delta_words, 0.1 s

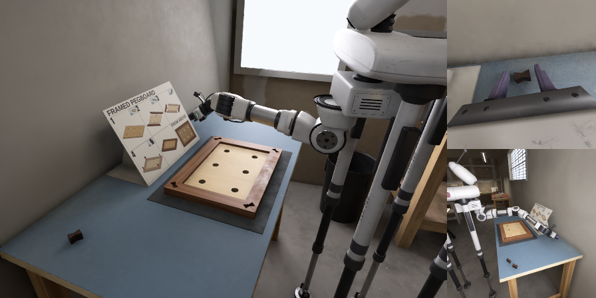R -184 578 1372, -80 57 19, 23 0 97, 52. Base. Camera 1407, 2 48 88, 100 -3 0

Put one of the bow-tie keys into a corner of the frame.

R right 0 close 40
